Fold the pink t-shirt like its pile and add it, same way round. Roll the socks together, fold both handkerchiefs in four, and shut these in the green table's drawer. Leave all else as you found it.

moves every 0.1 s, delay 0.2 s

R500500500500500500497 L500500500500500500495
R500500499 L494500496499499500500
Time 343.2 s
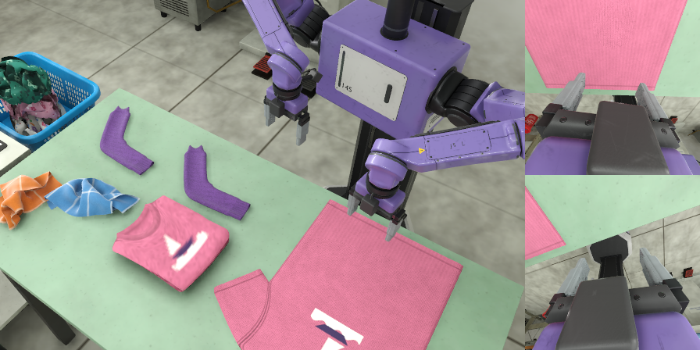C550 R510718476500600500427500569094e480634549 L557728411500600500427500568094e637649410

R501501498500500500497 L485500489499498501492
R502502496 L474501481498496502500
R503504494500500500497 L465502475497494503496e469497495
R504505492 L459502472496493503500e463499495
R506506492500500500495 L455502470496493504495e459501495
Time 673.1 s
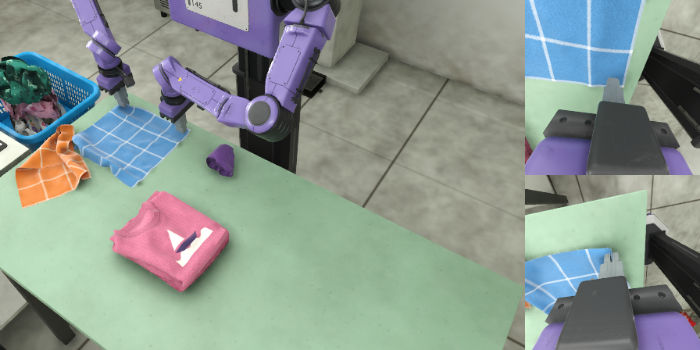C550 R386751543504600506555493583002e358648604 L435751514500600510555492583000e500687455

R507499511507500496500 L506499508509500500500
R506499510506500496500 L505499508508500500500
R505500509505500497500 L504500507507501501500
R503500506503500498500
hold
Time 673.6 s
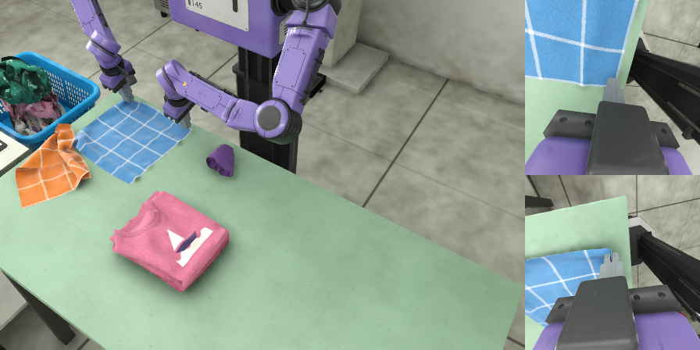C550 R389750548510598516554482582002e358648604 L437750517500597523556481581000e505689454

hold
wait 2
L499500498496499499510
L498500496493499499518
L496501494489499500500
L495502493487499500509e485497504
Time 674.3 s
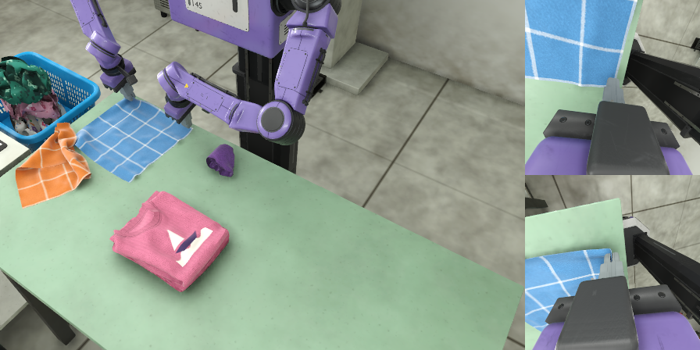C550 R390750550511598517554479582002e357649604 L438750518500597523556481581017e504688454

L495502493487500500500
L495502494488500500507
L497503495491500500500
L498503497493499500500
L499506498
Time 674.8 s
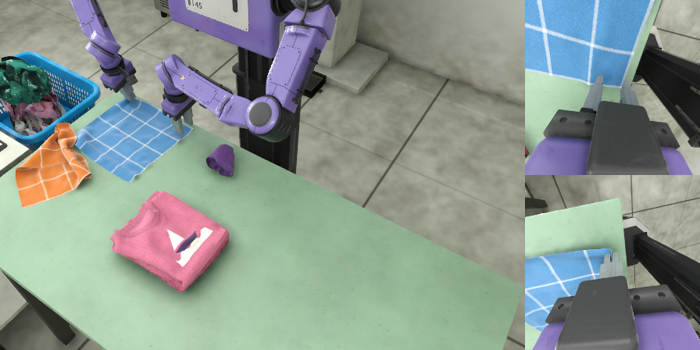C550 R390750550511598517554479582002e357649604 L435751515499600505555496583034e497687456

L500508499
L500509500
L500508501
L500505500
hold
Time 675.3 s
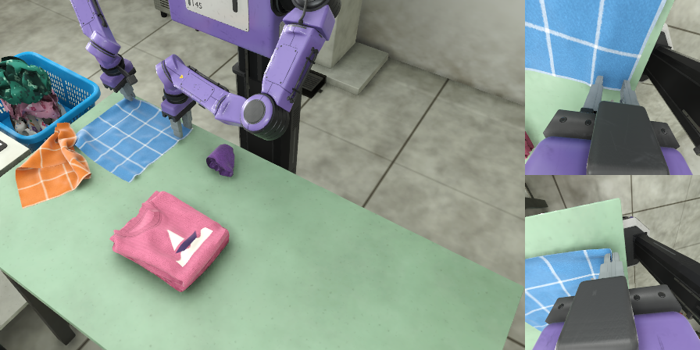C550 R390750550511598517554479582002e357649604 L435754514500600500554500584034e496687457

hold
hold
L500501499500500500495
L499501498500500500490e502503502
hold
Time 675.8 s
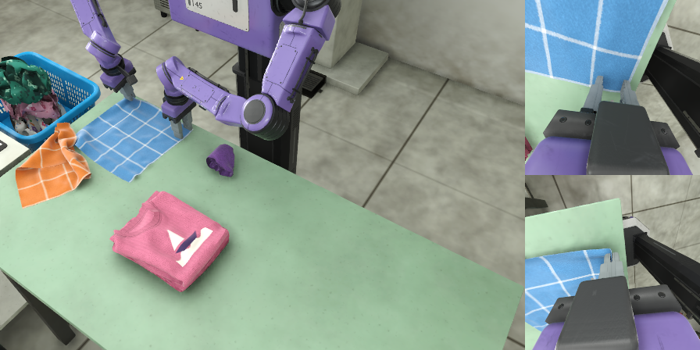C550 R390750550511598517554479582002e357649604 L435755514499600500555500584029e496687457

L498501497500500500497
L498501497
L498501496500500500495
L498501496
L498501496500500500496
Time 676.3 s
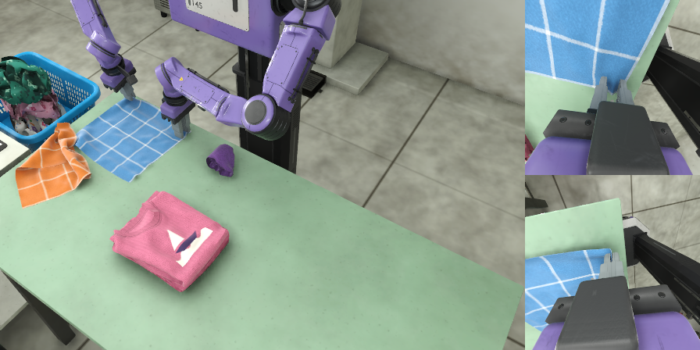C550 R390750550511598517554480582002e357649604 L434755513500600500555500584016e497688457

L498501496
L498501496500500500497
L498501497
L498501497500500500497
hold
